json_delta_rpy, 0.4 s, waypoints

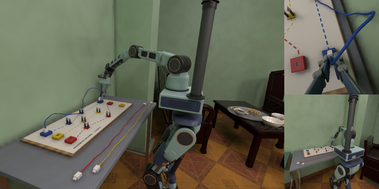R 667 -118 54, 4 48 -88, 100 1 5, 11. Base. Camera -54 883 456, 31 -90 -29, -94 -34 4

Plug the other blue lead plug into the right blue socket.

{"arm": {"position": {"x": 0.3, "y": 0.2, "z": -1.1}, "grip": 0.20}}
